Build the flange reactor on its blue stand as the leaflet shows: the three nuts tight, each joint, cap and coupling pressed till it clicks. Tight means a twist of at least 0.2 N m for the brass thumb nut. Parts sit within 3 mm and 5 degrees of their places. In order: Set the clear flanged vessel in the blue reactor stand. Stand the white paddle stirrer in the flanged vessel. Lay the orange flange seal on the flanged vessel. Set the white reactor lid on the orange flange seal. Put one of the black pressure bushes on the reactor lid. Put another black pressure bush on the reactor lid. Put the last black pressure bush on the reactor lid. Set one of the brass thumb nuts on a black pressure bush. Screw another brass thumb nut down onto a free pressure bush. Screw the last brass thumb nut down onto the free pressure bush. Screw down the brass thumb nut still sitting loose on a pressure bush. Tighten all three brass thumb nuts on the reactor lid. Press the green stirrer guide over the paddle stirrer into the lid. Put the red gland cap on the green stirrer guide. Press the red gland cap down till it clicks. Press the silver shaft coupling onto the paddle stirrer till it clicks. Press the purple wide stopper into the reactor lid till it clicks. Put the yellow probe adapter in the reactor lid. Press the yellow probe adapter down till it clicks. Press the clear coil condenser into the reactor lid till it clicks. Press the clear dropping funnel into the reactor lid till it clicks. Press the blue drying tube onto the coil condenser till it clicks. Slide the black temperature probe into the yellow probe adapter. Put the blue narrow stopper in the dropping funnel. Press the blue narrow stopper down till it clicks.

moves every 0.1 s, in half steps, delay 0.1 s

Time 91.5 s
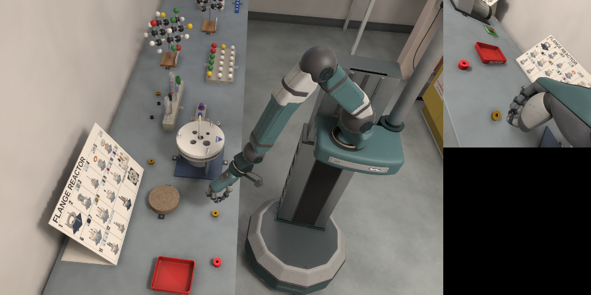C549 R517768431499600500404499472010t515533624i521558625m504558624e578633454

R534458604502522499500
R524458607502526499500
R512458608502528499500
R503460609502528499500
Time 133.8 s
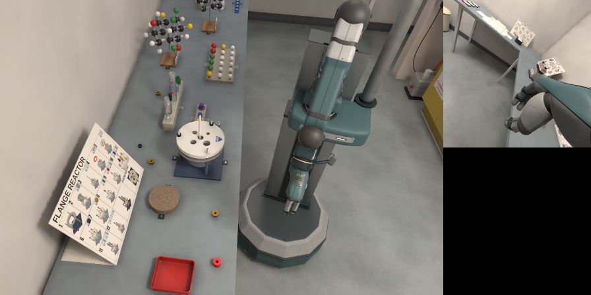C549 R565736402500600499456499410028t515525624i521568625m504568625e600619483

R398512562500528500500
R396510563502528502500
R396512563502528502500
R398512564500528502500
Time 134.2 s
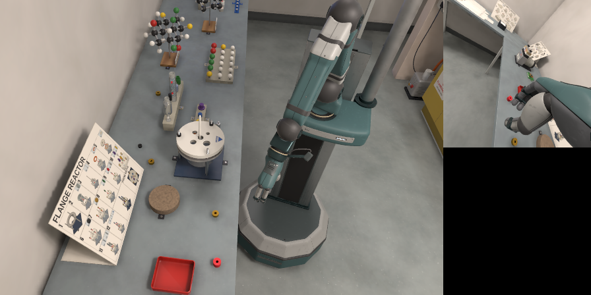C549 R545739414500600499439499421028t515525624i521568625m504568625e594619485

R400512566500528500500
R399510568502528500500
R399510570502526500500
R401512570500526502500
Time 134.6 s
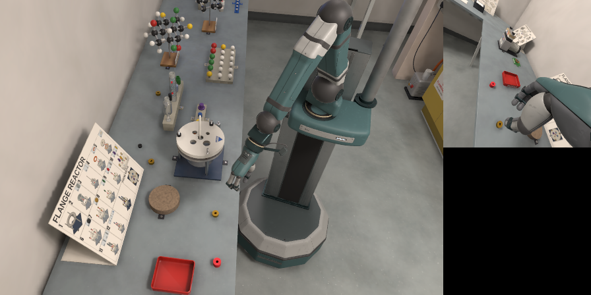C549 R525741426500600500425500434028t515525624i521568625m504568625e587621486

R402512573500526502500
R404512573500526502500
R406510575502524502500
R408510576502524500500
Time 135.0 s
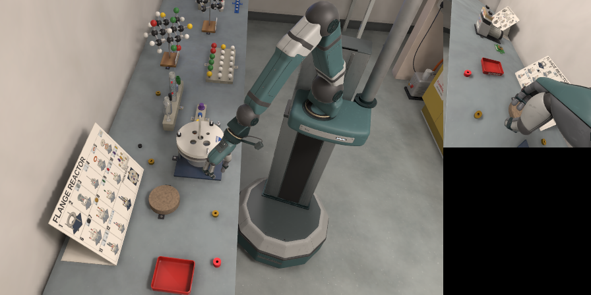C549 R508743438500600499415499447028t515525624i521568625m504568625e581623487

R408512576502524500500
R408512578500522502500
R408512578500522502500
R410512576500520500500
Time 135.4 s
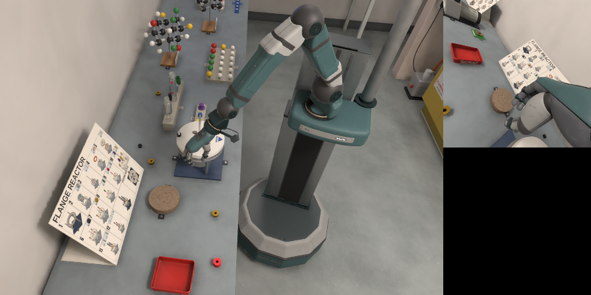C549 R488746455499600500407499464028t515525624i521568625m504568625e569628490

R410512576502520500500
R410512576502518502500
R412510575500518502500
R419512572500516502500
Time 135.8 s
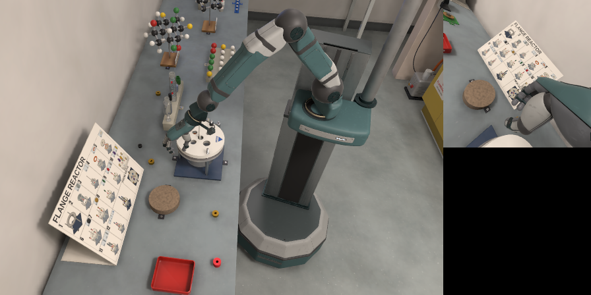C549 R469748469500600500403500477028t515525624i521568625m504568625e558634494

R428520566500514502500
R440530560500512500500
R439544562500512500500
R436554567502512502500
